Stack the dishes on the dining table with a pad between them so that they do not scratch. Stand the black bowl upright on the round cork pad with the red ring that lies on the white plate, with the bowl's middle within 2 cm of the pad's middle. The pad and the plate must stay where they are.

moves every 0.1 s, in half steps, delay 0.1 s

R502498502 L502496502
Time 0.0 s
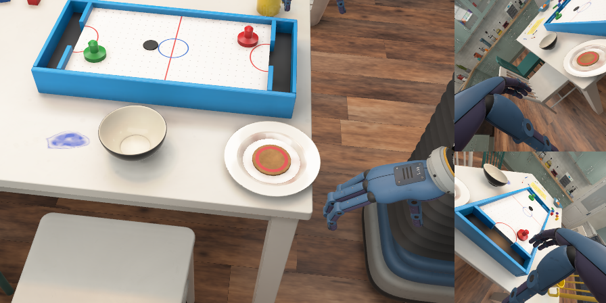C551 R562683513500600500401500511116t515473639i523611642m506611642r489611637e622659626 L565671352500600500599500490116t515527639i523389642m506389642r489389637e670678280

Le495508503
Le489522507
R502496502 Le484532510
Le480534513
L500494502t500499500i500502500m500501500r500501500e480532513
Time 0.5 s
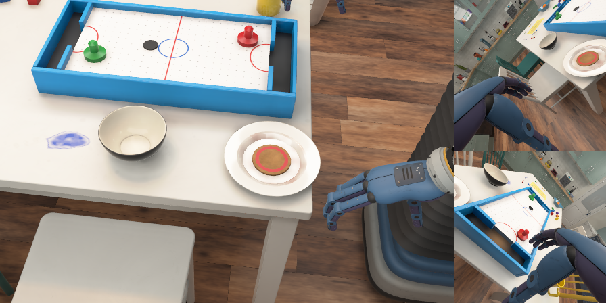C551 R562683513500600500401500511116t515473639i523611642m506611642r489611637e622659626 L565671352500600500599500489116t515527639i523389642m506389642r489389637e668682281

L493496508t500496502i500505500m500505500r500505500e481510508
L483498516t500493502i500508500m500508500r500508500e471500508
L468500523500500498500t500491502i500509500m500510500r500510500e466480503
L458502530t500489501i500510500m500510500r500510500e460470503
L452500531t500491503i500510500m500510500r500510500e454464506
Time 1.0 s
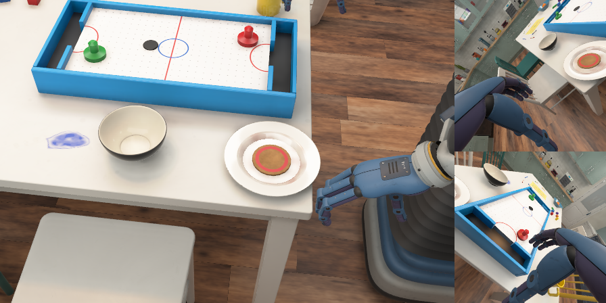C551 R562683513500600500401500511116t515473639i523611642m506611642r489611637e622659626 L560672355501600500599499490104t515519641i523399642m506399642r490399637e662684283

L448502534500500498500t500489501i500510500m500510500r500510500e442492515
L444502535t500489499i500510500m500511500r500510500e423524533
L441504540500500498500t500491498i500511500m500511500r500511500
L430506546t500499499i500511500m500511500r500511500
L420504553498500498500t500500497i500511500m500510500r500511500
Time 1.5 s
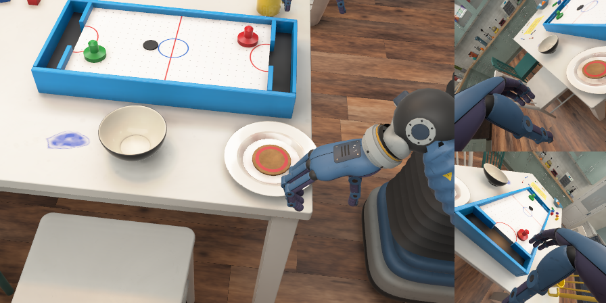C551 R562683513500600500401500511116t515473639i523611642m506611642r489611637e622659626 L545674363504600499599496490073t515505645i523417642m506417642r490416637e645684289

L413506558498502498500t500496499i500510500m500510500r500510500
L411506559500502498500t500493501i500505500m500505500r500505500
L413508558500500498500t500490501i500504500m500505500r500504500
L412508556499500496500t500490501
L412508556t500490501m500502500
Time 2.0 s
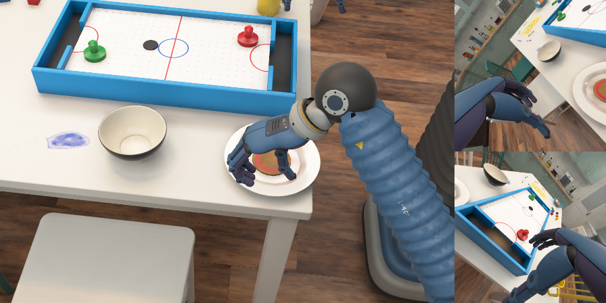C551 R562683513500600500401500511116t515473639i523611642m506611642r489611637e622659626 L521677378507600499599492489052t515496643i523429642m506429642r490428637e618692307

L412508556498500498500t500495501i500504499m500502499
L412510556498500498500t500499500i500501500m501500500
L410510557500500498500t500499500m500499500
L410510557500500498500
L412510556500500498500t500498500i500499500
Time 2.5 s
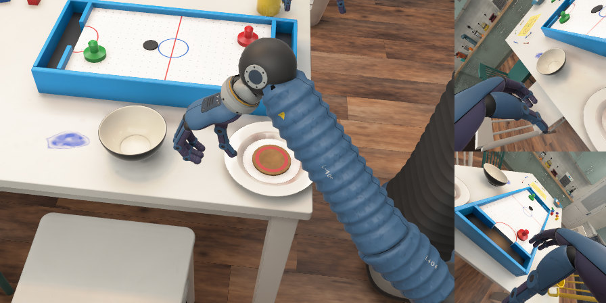C551 R562683513500600500401500511116t515473639i523611642m506611642r489611637e622659626 L497680392512599498599488489043t515489644i523431642m506430642r490429637e598692327

L412512555
L412514555498500498500
L412514555498500498500
L412516555500500498500
L414518554
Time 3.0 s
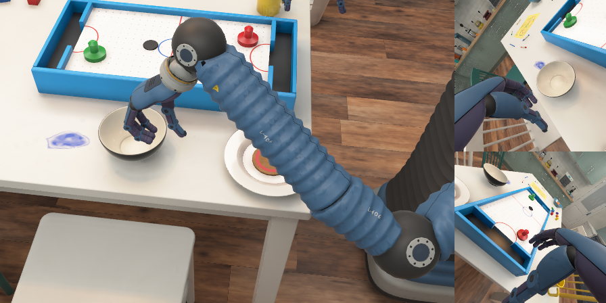C551 R562683513500600500401500511116t515473639i523611642m506611642r489611637e622659626 L474684407516599497598484489042t515487644i523430642m506430642r490429637e583687349

L414520554500500498500e455464590
L411520553e456456596
L411522551500498498500
L415526550
L421532548498500500500
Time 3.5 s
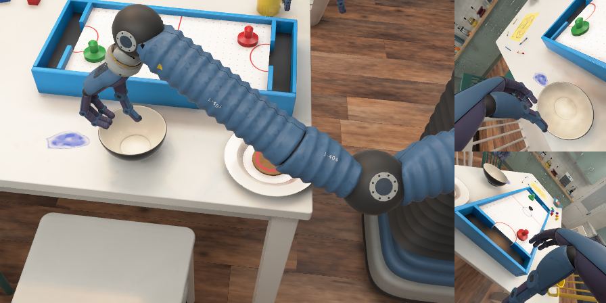C551 R562683514500600500401500511116t515473639i523611642m506611642r489611637e622659626 L450690421520598497597480490042t515487644i523430642m506430642r490429637e571676373

L433534540498500500500
L449534530
L469530515
L487524505
L498514498
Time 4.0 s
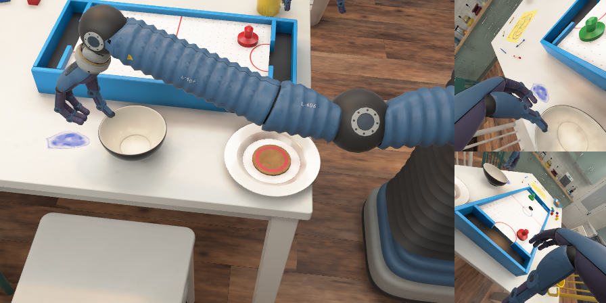C551 R562683514500600500401500511116t515473639i523611642m506611642r489611637e622659626 L436699430521598496597479490042t515487644i523430642m506430642r490429637e565663398

hold
hold
hold
hold
hold
L505496495
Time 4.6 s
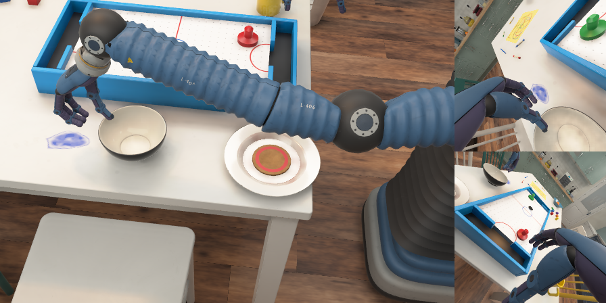C551 R562683514500600500401500511116t515473639i523611642m506611642r489611637e622659626 L435700430520598496597480490042t515487644i523430642m506430642r490429637e565664398

L507496492
L507496494
hold
hold
L505504497t500499500r500501500
